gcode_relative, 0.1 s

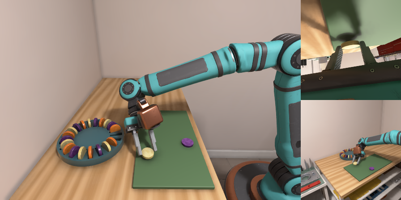R 741 73 39, -23 71 -67, -95 -31 0, 43. Base. Camera 757 515 455, -5 -89 -45, -100 5 1

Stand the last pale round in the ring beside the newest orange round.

G91 G1 X3.8 Y-3.3 Z6.9 A-3.6 B-1.2 C-0.6 S39.0
